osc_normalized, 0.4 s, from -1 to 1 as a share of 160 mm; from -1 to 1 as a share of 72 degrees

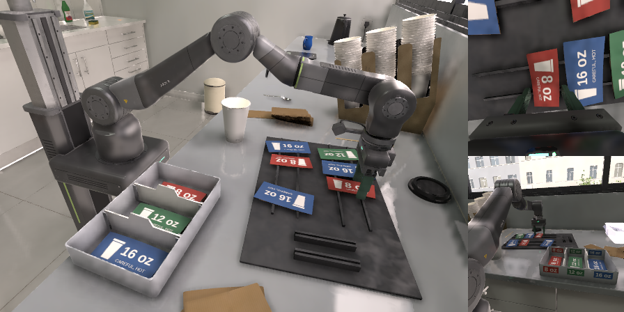R 798 -24 25, 0 0 -100, -3 100 0, 63. Base. Camera 630 -626 448, -22 80 -55, 96 29 4

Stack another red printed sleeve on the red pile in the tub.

[0.005, 0.000, -0.004, 0.000, 0.000, 0.000, -0.08, 0.000, 0.000, 0.000]
